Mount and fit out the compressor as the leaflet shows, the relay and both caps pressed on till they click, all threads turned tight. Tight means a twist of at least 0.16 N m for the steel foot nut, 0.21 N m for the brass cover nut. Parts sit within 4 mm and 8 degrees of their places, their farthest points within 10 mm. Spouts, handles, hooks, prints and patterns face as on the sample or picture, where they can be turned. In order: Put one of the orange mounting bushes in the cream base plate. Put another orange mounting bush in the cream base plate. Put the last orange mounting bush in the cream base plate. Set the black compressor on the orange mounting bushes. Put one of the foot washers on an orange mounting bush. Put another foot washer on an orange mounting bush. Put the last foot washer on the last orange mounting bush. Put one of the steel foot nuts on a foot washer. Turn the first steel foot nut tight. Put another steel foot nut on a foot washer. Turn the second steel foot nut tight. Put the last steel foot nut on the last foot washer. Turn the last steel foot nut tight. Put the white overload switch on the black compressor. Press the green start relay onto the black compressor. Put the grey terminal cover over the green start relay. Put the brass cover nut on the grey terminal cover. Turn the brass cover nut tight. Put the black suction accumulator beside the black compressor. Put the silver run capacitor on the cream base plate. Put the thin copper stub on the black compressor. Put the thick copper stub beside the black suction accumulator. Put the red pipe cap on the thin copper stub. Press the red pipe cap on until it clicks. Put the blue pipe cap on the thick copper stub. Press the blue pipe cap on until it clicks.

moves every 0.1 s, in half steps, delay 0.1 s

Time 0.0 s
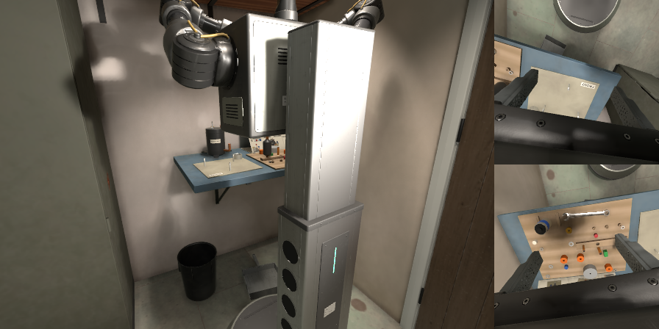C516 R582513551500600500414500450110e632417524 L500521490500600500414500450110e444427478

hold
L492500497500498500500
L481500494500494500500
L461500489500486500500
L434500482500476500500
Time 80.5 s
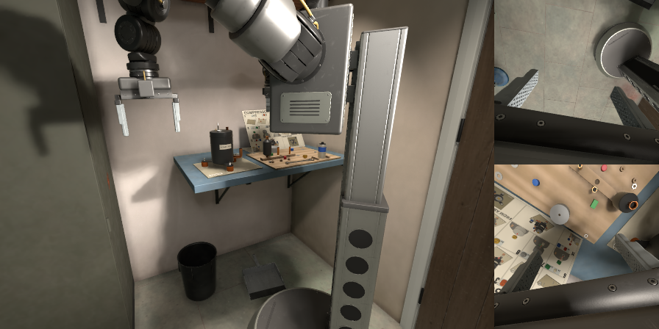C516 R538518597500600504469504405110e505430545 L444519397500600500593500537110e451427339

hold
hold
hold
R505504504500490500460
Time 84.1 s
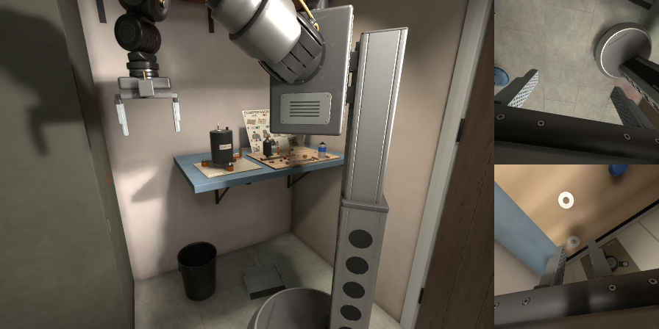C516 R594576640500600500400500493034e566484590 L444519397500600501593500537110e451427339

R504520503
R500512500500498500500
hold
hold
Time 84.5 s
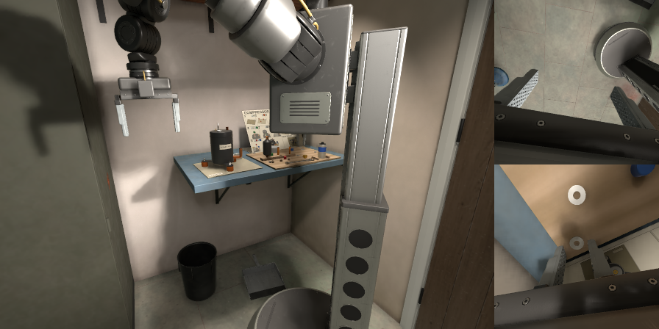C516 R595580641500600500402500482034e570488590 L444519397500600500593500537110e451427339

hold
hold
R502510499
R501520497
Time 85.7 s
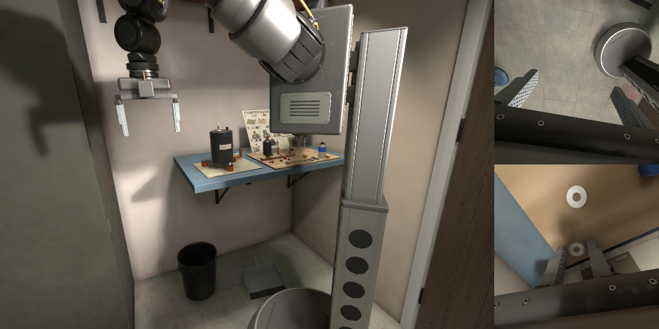C516 R595584640500600500402500482031e571491590 L444519397500600500593500537110e451427339

hold
R500502500500500500497
hold
R500502500500500500497
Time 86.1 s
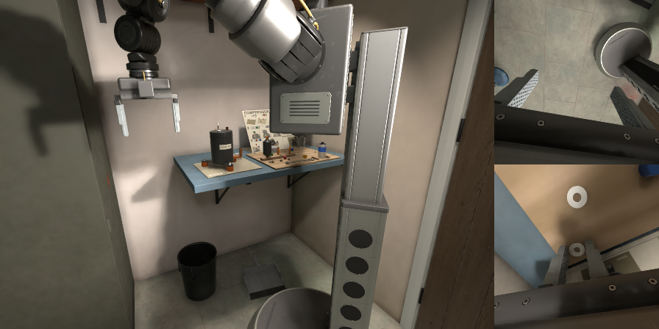C516 R595584640500600500402500482026e571491590 L444519397500600500593500537110e451427339

hold
R500502500500500500497
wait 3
R500488500
R497474499500502500500
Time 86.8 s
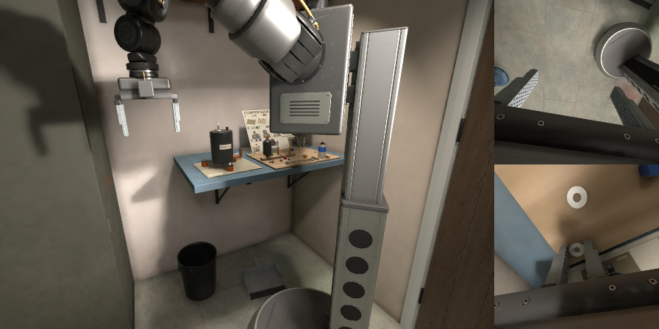C516 R595584640500600500402500482022e571491590 L444519397500600500593500537110e451427339

R489454492500510500500
R476444483500518500500
R453448470503534501500
R434466455504550500500e387458486
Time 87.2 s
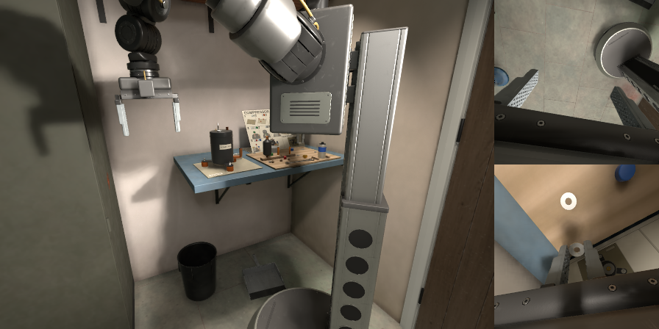C516 R592575638500600500400500491022e564485590 L444519397500600500593500537110e451427339

R413482441504568498500e370456470
R400492432504580498500
R393498427504586498500
R392500425504586498500
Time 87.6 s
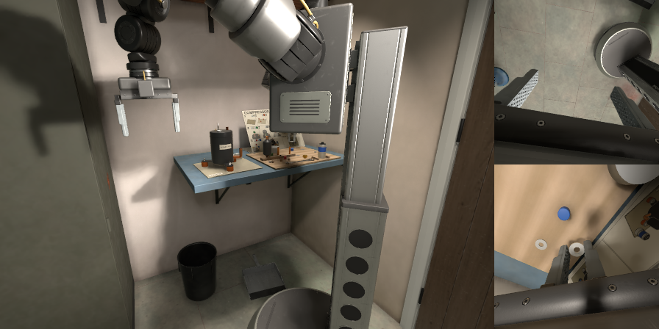C516 R574572626501600504408499539022e539477585 L444519397500600500593500537110e451427339

R394498424503586496500
R394498426503586496500
R393498427502588495500e411458429
R391498428502588495500
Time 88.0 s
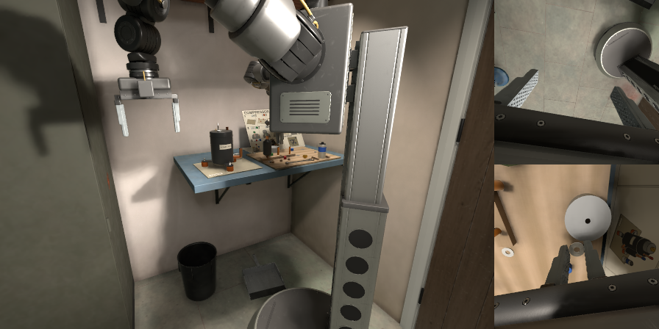C516 R552572611506600504447499585022e516470572 L444519397500600500593500537110e451427339

R393498427500588496500
R392498425500588496500
R392498425499588494500
R390498426497588495500
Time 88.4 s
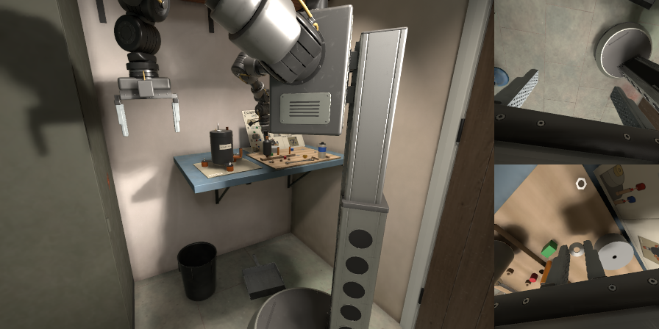C516 R530571596511599500506500600022e501462557 L444519397500600500593500537110e451427339

R391498428497590495500e455494435
R390498426497590495500e449518427
R389498424495592496500e455520431
R392498425496590497500e468514442
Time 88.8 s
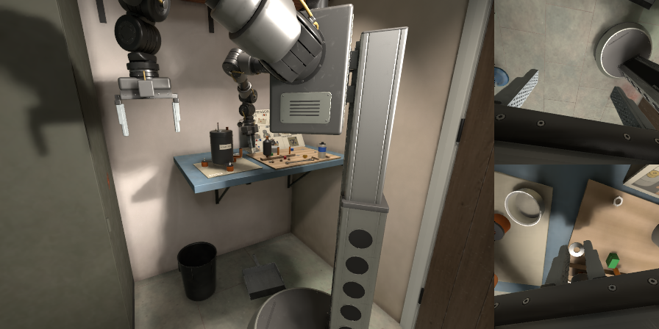C516 R510571583512599492557500582022e491460543 L444519397500600500593500537110e451427339

R402498431496582497500e473512448
R413498441496572497500e476516454
R431502454496558500500e483516466
R451506467496542502500e491510482
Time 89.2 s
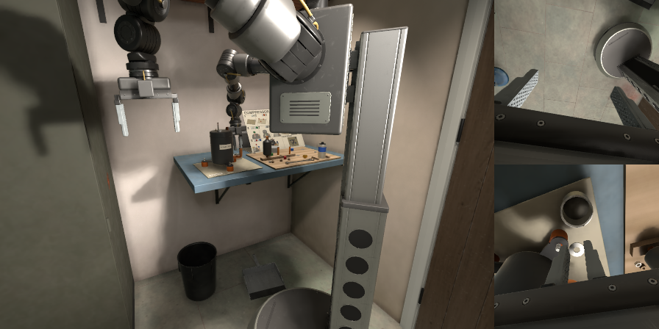C516 R488570568507598483594499533022e485463532 L444519397500600500593500537110e451427339

R472510481498524501500
R486514491498512501500
R496512497
hold
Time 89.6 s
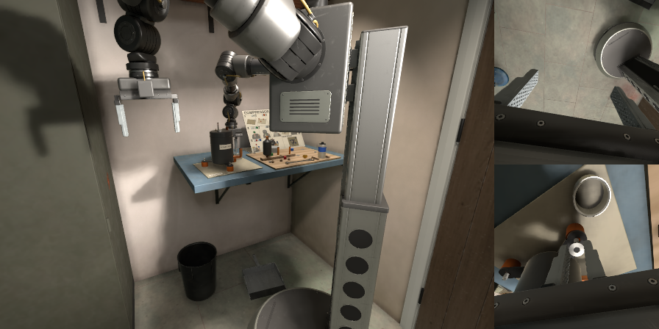C516 R483573564503598481598500518022e484465529 L444519397500600500593500537110e450427339

hold
hold
R500504500 Le507508496
R501510502502500499500
R501516502
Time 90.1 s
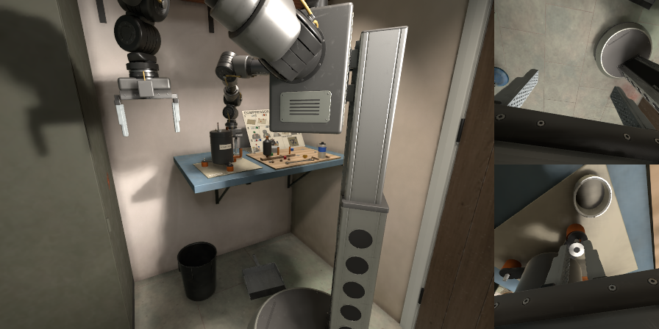C516 R483573564503598481598501518022e484466529 L444519397500600500593500537110e451427339

R500514500
R500518500
R498516501e496518497
R498512501e499520498
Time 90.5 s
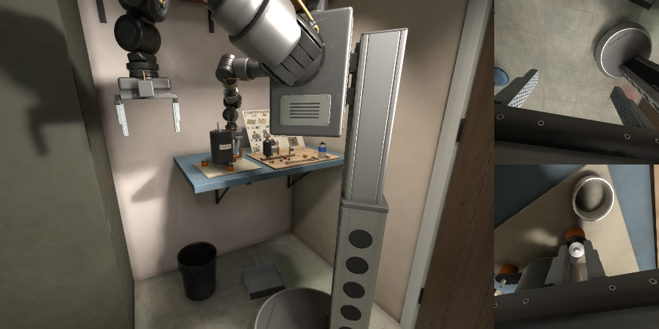C516 R483576564504598482598500518023e484469529 L444519397500600501593500537110e451428339

hold
hold
hold
hold
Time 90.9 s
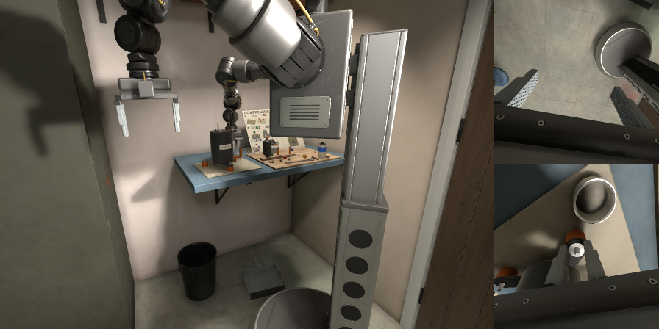C516 R483577564504598482598500518022e484471529 L444519396500600500593500537110e452428339

R500502500500500500508
hold
hold
R500500500
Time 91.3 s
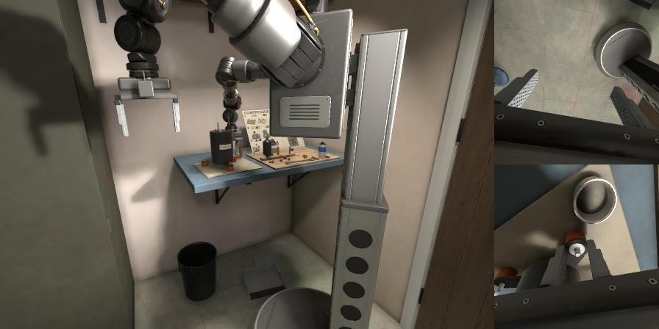C516 R483578564504598482598500518031e484471529 L444519397500600500593500537110e452428339

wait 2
R501486502
R504472503500500500503
R513454507501494502500
R527448513501486502500
R550456528503474501500
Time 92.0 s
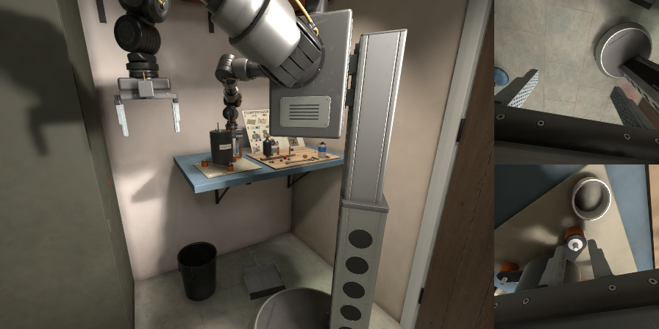C516 R484573565504598482598500519034e484467528 L444519397500600500593500537110e452428339

R573474541504464500500
R595490554505452502500
R608496561505444502500
R620500562506440504500
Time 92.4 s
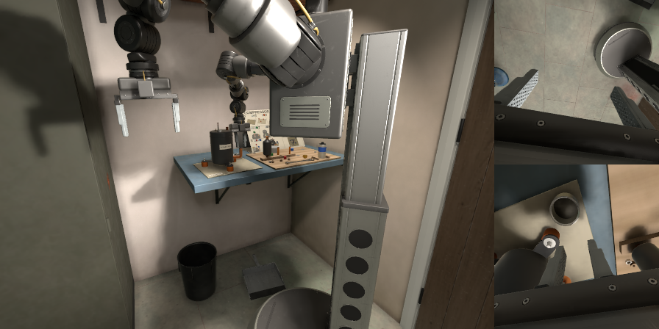C516 R497566572506599486591500542034e485466531 L444519396500600500593500537110e452428339

R623498556506440504500
R627498545505440504500
R627498536505438504500e531522560
R628500526505438506500e544500572
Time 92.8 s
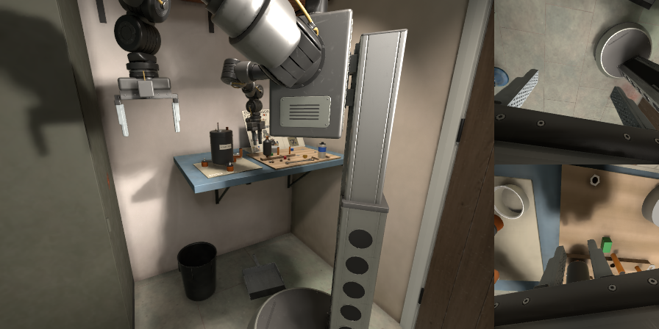C516 R521566584508599493566500575034e489471541 L444519397500600500593500537110e452428339

R629500515504438507500e555490580
R630500503503440505500
R629498497501440506500
R624500492501444506500e589490589
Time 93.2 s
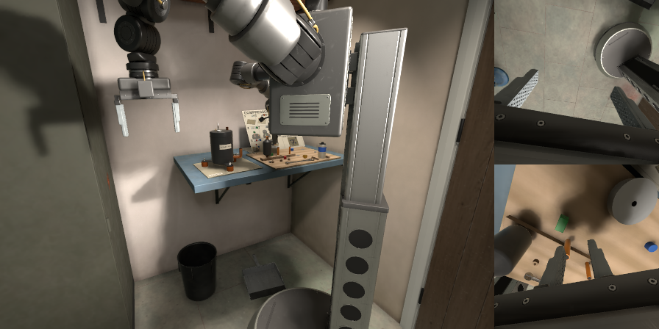C516 R548566587505600499529500596034e499472556 L444519397500600500593500537110e451428339

R619506491501446506500e598484589
R596522489500456504500
R575540493499466503500
R543556496499478503500
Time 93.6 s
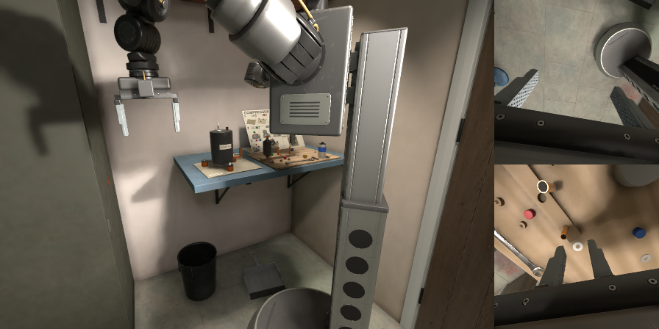C516 R571567586501600501493500600034e518472573 L444519397500600501593500537110e451428339

R523560497500488500500
R511548499
R504532498500498500500
R500514500
